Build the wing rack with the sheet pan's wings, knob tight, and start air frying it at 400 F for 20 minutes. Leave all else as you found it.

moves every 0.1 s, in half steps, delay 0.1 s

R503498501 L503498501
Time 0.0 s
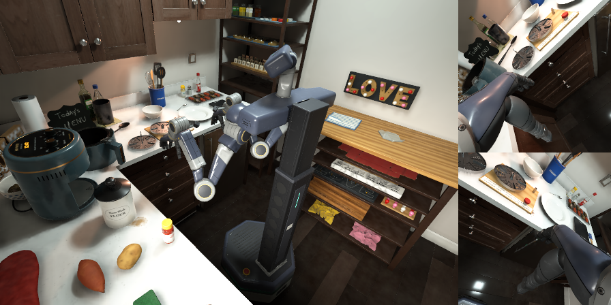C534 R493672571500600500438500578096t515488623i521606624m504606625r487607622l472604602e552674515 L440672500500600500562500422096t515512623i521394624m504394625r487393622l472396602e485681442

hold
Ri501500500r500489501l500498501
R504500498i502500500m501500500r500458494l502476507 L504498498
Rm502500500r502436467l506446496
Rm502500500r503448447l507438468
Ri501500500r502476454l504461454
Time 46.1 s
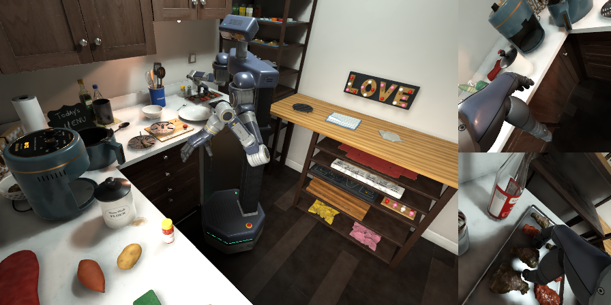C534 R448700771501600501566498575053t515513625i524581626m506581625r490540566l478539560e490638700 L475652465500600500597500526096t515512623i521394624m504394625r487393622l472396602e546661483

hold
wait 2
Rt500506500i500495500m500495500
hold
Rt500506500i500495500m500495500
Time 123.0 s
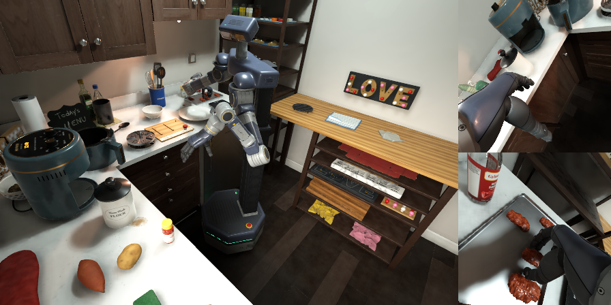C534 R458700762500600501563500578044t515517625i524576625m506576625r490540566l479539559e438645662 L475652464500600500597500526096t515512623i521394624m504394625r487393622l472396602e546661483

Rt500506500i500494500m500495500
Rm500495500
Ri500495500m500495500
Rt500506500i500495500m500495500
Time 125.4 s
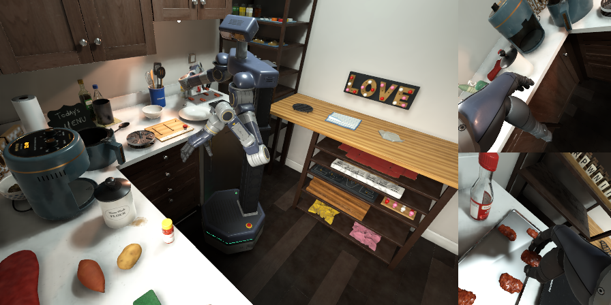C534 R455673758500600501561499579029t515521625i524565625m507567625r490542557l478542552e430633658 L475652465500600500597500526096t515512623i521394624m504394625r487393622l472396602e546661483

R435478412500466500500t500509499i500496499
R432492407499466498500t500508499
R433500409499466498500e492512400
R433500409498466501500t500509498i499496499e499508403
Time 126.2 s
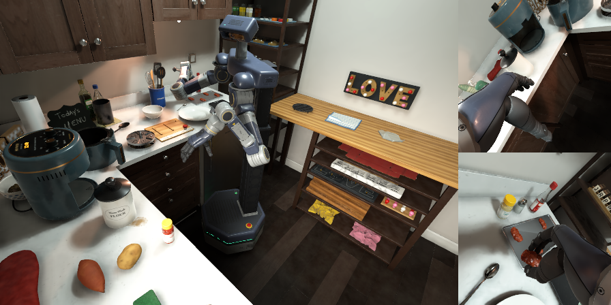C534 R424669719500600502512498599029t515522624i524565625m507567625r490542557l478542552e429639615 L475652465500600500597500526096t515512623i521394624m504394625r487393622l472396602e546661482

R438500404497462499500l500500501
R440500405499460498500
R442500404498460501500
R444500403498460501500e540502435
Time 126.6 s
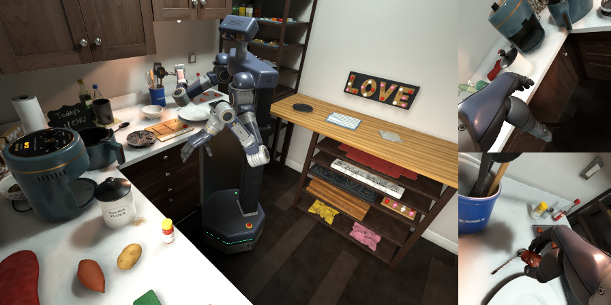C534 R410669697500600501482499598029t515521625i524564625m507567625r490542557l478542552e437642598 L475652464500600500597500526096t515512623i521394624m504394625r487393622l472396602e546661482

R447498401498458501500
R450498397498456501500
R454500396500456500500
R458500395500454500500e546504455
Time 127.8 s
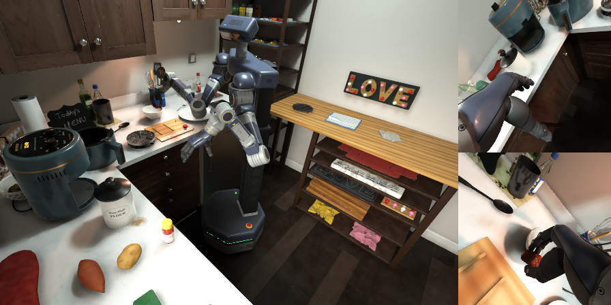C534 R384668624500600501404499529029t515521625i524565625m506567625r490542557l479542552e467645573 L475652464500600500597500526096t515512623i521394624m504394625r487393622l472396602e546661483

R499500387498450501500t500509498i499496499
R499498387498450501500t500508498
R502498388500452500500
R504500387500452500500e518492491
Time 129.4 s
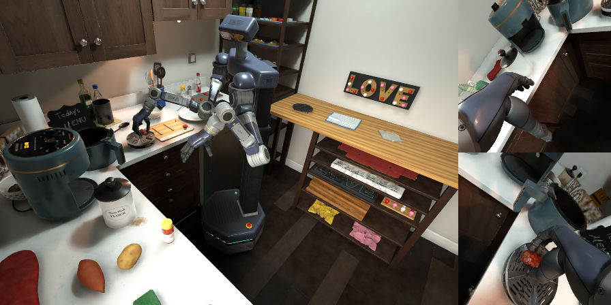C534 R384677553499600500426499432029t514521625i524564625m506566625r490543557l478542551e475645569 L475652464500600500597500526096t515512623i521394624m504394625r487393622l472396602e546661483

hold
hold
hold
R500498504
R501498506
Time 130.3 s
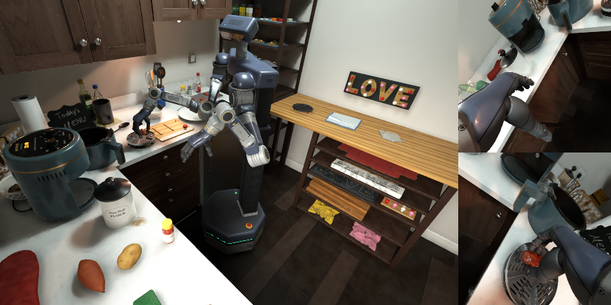C534 R384677553499600499426499432029t514521625i524564626m506567625r490543558l478542552e475645569 L475652464500600500597500526096t515512623i521394624m504394625r487393622l472396602e546661483

R503532501
R503544501500502500500
R501548502e509516509
R501540502
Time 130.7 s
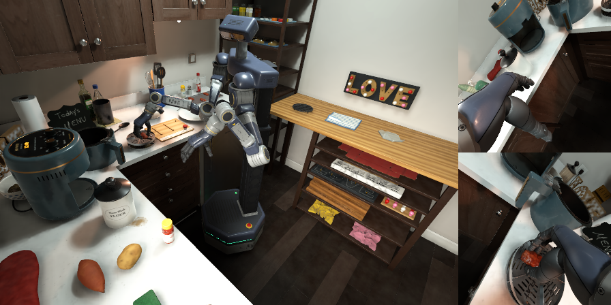C534 R384686553499600499425499434029t514521625i524564626m506567625r490543558l478542552e477649571 L475652464500600500597500526096t515512623i521394624m504394625r487393622l472396602e546661483

R504526503
R504512503
Rt501508499i500495498m500494498r500499500l501499500
hold
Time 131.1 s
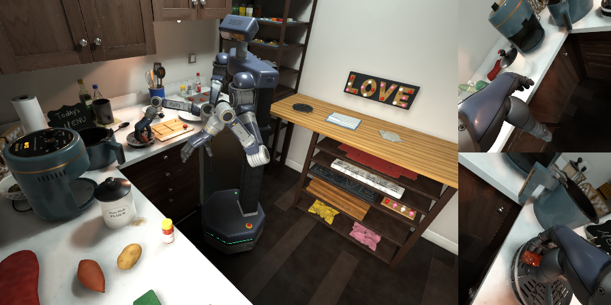C534 R384690553499600499425499433027t514523625i524563626m506566625r490543558l478542552e478650572 L475652464500600500597500526096t515512623i521394624m504394625r487393622l472396602e546661483

hold
hold
Rt501504499i500498499m500497499
Rt499500500i500501500m500501500
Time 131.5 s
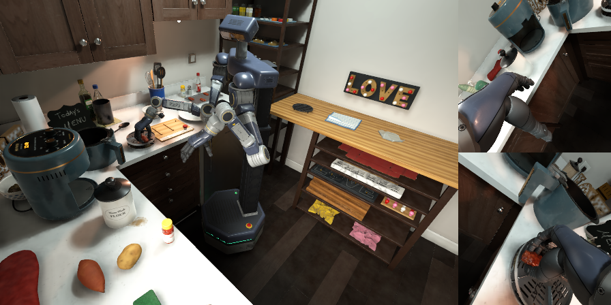C534 R384690553499600499425499433027t514522625i524563625m506565625r490542558l479541552e478650572 L475652464500600500597500526096t515512623i521394624m504394625r487393622l472396602e546661483

Rt500499500i500502500m500502500
Rt500497500i500503500m500503500
Rm500503500
Ri500502500m500502500
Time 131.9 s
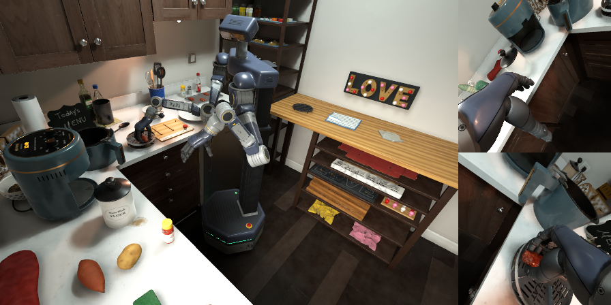C534 R384690553499600499425499433031t514520625i524565625m506568625r490542558l479541552e478650572 L475652464500600500597500526096t515512623i521394624m504394625r487393622l472396602e546661483

Rt500498500
Rm500502500
Rt499497500
hold
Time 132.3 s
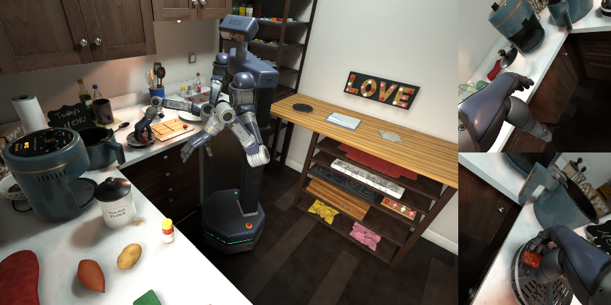C534 R384690553499600499425499433032t514520625i524567625m506568625r490542558l479541552e478650572 L475652464500600500597500526096t515512623i521394624m504394625r487393622l472396602e546661483

R500490504
R500472504m499502501
R500446504
R501420506t500503500i500503500m500501500r500500502l500499502e488466482
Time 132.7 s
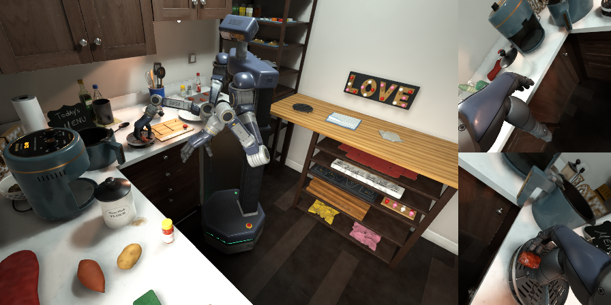C534 R384684553499600499425499433036t514518625i524567625m505570625r490542558l479541552e477648571 L475652464500600500597500526096t515512623i521394624m504394625r487393622l472396602e546661483

R501416527500508500500t501505500m501500500l500500503e490464481
R500428559500524500500r500497504l500499503e492474486
R499452587500536500500t501503500r500497504e497490495
R497478606500542500500t501502500l500500502e497504504
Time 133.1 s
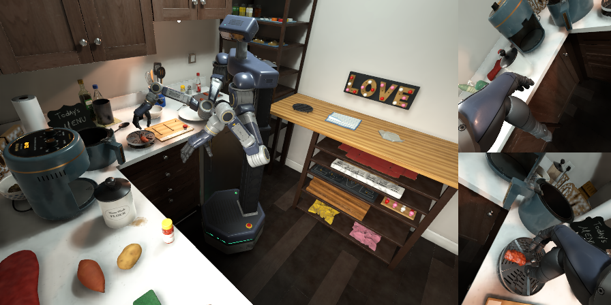C534 R383669565499600499416499446033t514522625i524569625m506570625r490539562l478540555e475643568 L475652464500600500597500526096t515512623i521394624m504394625r487393622l472396602e546661483

R497496617499546498500r500500502l500500502e495508507
R496502620499548498500r500500502e490508507
R495500618500546500500l500500502e484506508
R497500617502546499500r500501501e480504509
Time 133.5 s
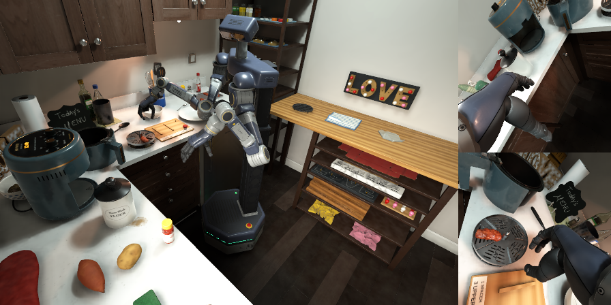C534 R383668590499600499402499480032t515523625i524569625m506570625r490539564l478540558e473644570 L475652464500600500597500526096t515512623i521394624m504394625r487393622l472396602e546661483

R498500616502548499500r500501501e476504510
R501500617500548500500r500501501l501499501e473502512
R504498618500548500500l501499501e472500511
R506500617502548499500e465500516
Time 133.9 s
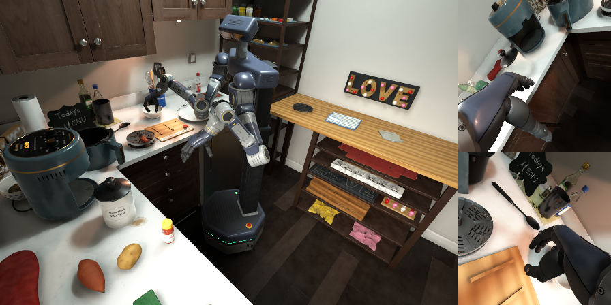C534 R383668616499600499401499517032t515523625i524569625m506570625r490540565l479539559e467645573 L475652464500600500597500526096t515512623i521394624m504394625r487393622l472396602e546661483

R510500617502548499500e464498517
R516500616501550502500i500501500e465496519
R522500615501550502500e463496520
R527498615502548499500
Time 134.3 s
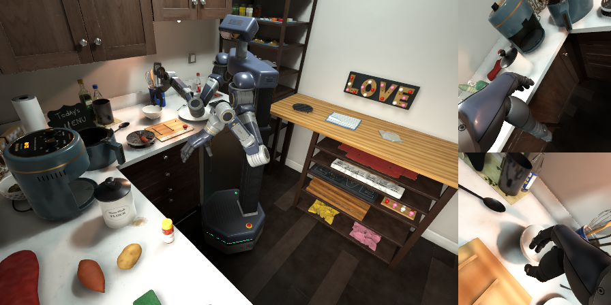C534 R386668642499600500415499552032t515523625i524570625m506570625r490540566l479539559e459644577 L475652464500600500597500526096t515512623i521394624m504394625r487393622l472396602e546661483

R532498612500548500500
R537500612500550500500
R541502612500550500500e457492534
R544500608502550499500e456490537
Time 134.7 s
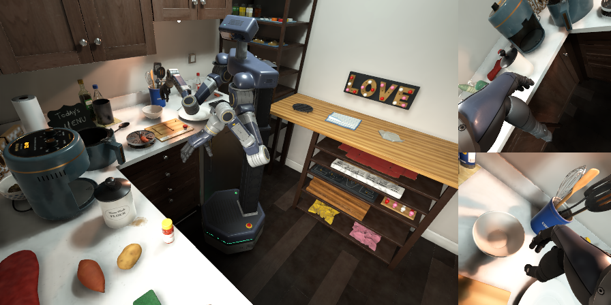C534 R394668666499600500441499580032t515523625i524570625m506570625r490540566l479539559e449643584 L475652464500600500597500526096t515512623i521394624m504394625r487393622l472396602e546661483

R547500606502548499500e455492542
R549500605500548500500
R550500607500548500500
R550498607502548499500
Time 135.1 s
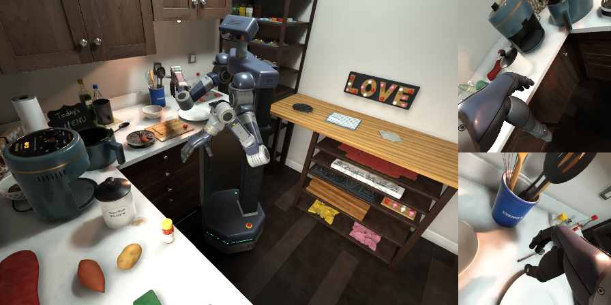C534 R405668690500600500475500597032t515523625i524570625m506570625r490540566l479539559e438641596 L475652464500600500597500526096t515512623i521394624m504394625r487393622l472396602e546661483

R549500605502548499500
R547500606500548500500e457484577
R544500608500548500500e460480587
R540500610501548502500e467484597
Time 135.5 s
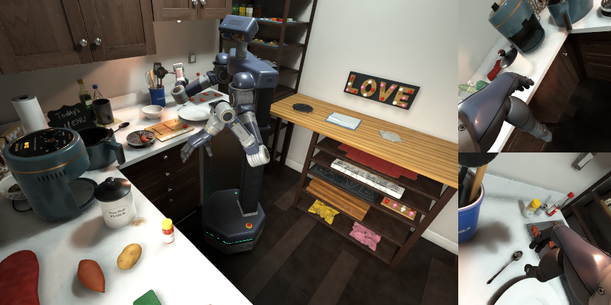C534 R416668713500600500512500599032t515523625i524570625m506570625r490540566l479539559e429637614 L475652464500600500597500526096t515512623i521394624m504394625r487393622l472396602e546661483

R537500612503548501500e476486603
R534500611502546499500e482480611
R529504609500548500500e493478615
R525508607500550500500e505478620
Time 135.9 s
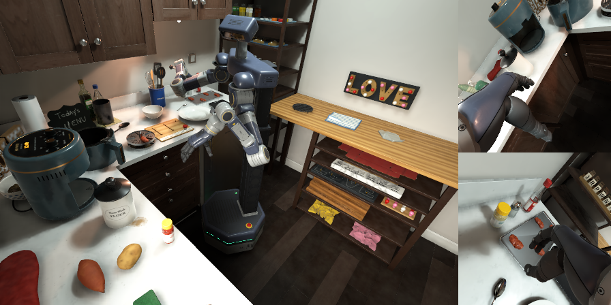C534 R423669738501600500547500588032t515523625i524570625m506570625r490540566l479539559e425633639 L475652465500600500597500526096t515512623i521394624m504394625r487393622l472396602e546661483

R521528586503538501500
R515558553503520501500
R506568524
R501554506
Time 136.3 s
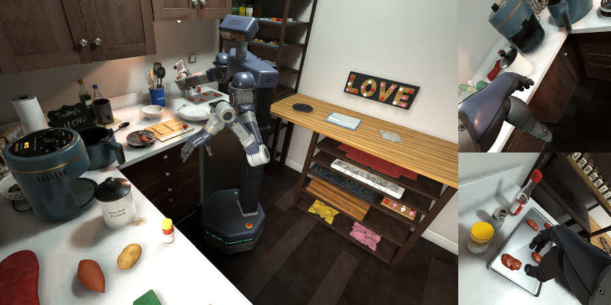C534 R426679752501600501563499578032t515523625i524570625m506570625r490540566l479539559e429635654 L475652465500600500597500526096t515512623i521394624m504394625r487393622l472396602e546661483

R502530499
hold
R502502499
R502500499
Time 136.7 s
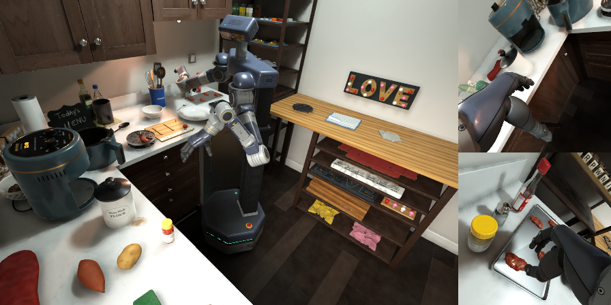C534 R426684752501600501563499578032t515523625i524570625m506570625r490540566l479539559e430637654 L475652465500600500597500526096t515512623i521394624m504394625r487393622l472396602e546661483

hold
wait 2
R503498496
hold
hold
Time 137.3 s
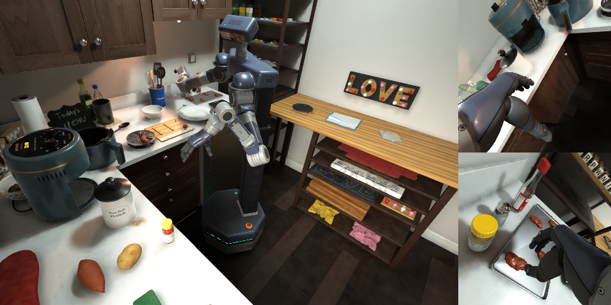C534 R426684751501600501563499578032t515523625i524570625m506570625r490540566l479539559e430637653 L475652465500600500597500526096t515512623i521394624m504394625r487393622l472396602e546661483

hold
R502512499t500493500i499507500m500507500
R499526498
R499542498498498501500e506512499
R499552498i500502500e509516500
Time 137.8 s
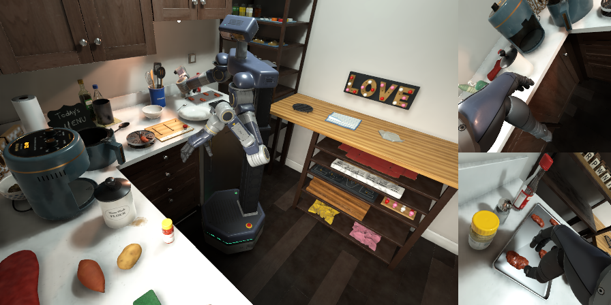C534 R426688751501600501563499578044t515518625i523576625m506576625r490540566l479539559e431639653 L475652465500600500597500526096t515512623i521394624m504394625r487393622l472396602e546661483

R501552497500498500500e510520502
R502544499e509516500
R503532501
R502520499
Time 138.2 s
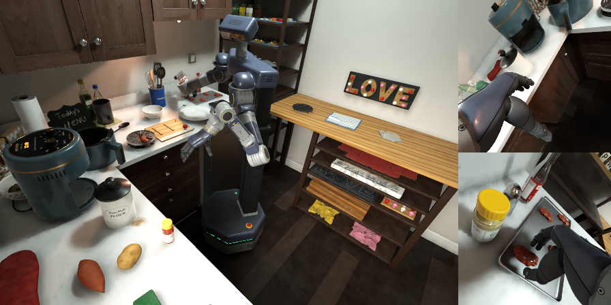C534 R426699751501600500562499579046t515516625i523577625m506577625r490540566l479539559e433642654 L475652465500600500597500526096t515512623i521394624m504394625r487393622l472396602e546661483

R502508499
hold
hold
hold
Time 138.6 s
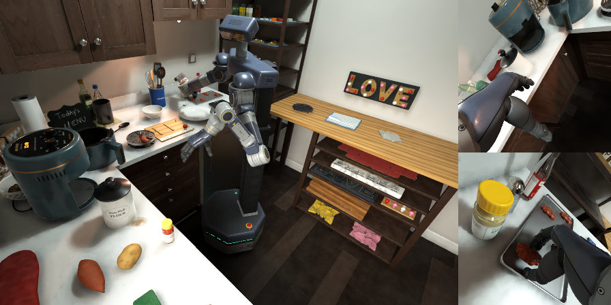C534 R426700751500600500562499579046t515517625i523577625m506577625r490540566l479539559e433643654 L475652465500600500597500526096t515512623i521394624m504394625r487393622l472396602e546661483

Rt500506500i500496500m500495500
hold
Ri500496500m500495500
Rt500505500i500496500m500495500
Rt500505500i500496500m500495500
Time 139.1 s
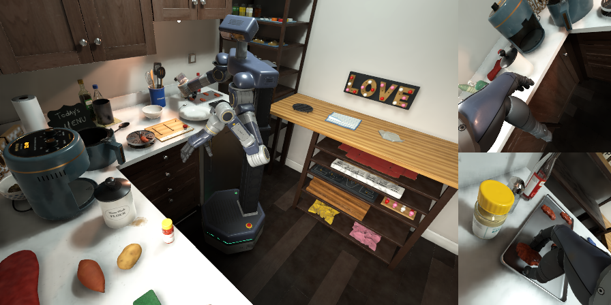C534 R425700750500600500562500579037t515520625i523573625m506571625r490540566l479539559e433643654 L475652464500600500597500526096t515512623i521394624m504394625r487393622l472396602e546661483

Rt500505500i500496500m500495500
Rt500506500i500496500m500495500
Rt500501499i500499500m500500499
Rt501506499m500498499
Rt501511497i500498499m500496498r500500498l500500498
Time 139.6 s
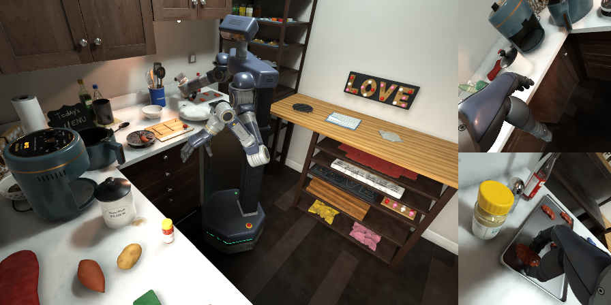C534 R425700750500600500562500579032t515522625i524570625m506568625r490540566l479539559e433643654 L475652465500600500597500526096t515512623i521394624m504394625r487393622l472396602e546661483

Rt501512498i500497499r500500497
Ri500496499l501500497
Rr500500497
Rr500500497l501501497
hold
